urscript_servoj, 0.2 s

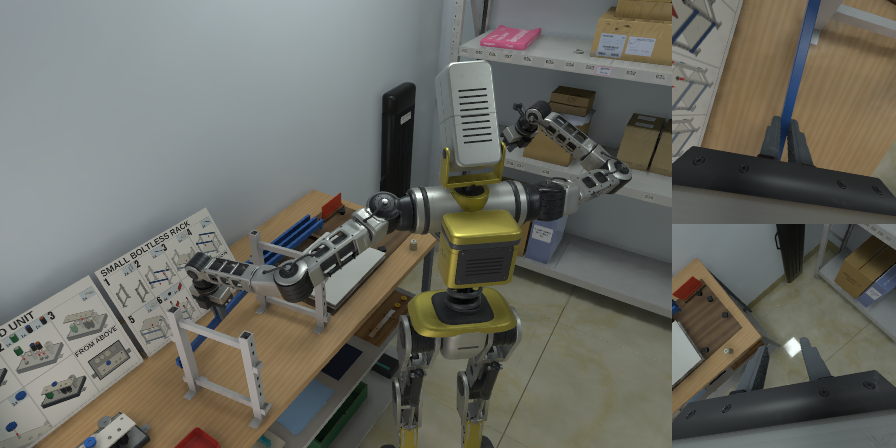R joints 77 66 -51 111 -98 87 22, 489 -283 1179, 52 19 -84, 34 -94 0, 44. L joints 115 129 -110 67 -94 84 -90, 63 702 916, 15 -9 -99, -51 -86 0, 11. Torso joints 483. Base. Camera -1044 420 1943, 83 -5 -55, -9 -100 -3
servoj([1.3466, 1.1445, -0.8853, 1.9351, -1.7137, 1.5146, 0.3835]) # right
rq_move(153) # right
servoj([2.0137, 2.2451, -1.9238, 1.1663, -1.6477, 1.4642, -1.5681]) # left
rq_move(229) # left
set_torso([0.483])
set_base([0.000, 0.000, 0.0000])

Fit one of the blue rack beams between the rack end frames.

servoj([1.3453, 1.1459, -0.8851, 1.9354, -1.7134, 1.5130, 0.3826]) # right
servoj([2.0464, 2.2752, -1.9536, 1.1825, -1.6709, 1.4494, -1.5713]) # left
rq_move(255) # left
set_base([0.000, 0.000, -0.0002])
